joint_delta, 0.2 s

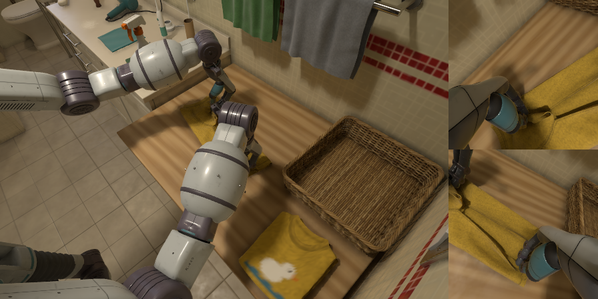R joints 44 14 -33 87 24 -101 37, 665 -67 35, -49 4 -87, 87 -8 -49, 0, tips 21 57 150, 35 63 153, 6 65 153. L joints 55 19 -29 66 32 -93 12, 770 213 41, -51 4 -86, -86 9 51, 0, tips 20 -53 151, 29 -69 154, 6 -66 153. Torso joints 550. Base. Camera 404 -467 771, 30 53 -79, 82 -57 -7

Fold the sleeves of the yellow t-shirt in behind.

R484513496535474535509500t502509496i495493497m500497498 L473515508554487537513500t503488496i500511496m501502499 B500500500
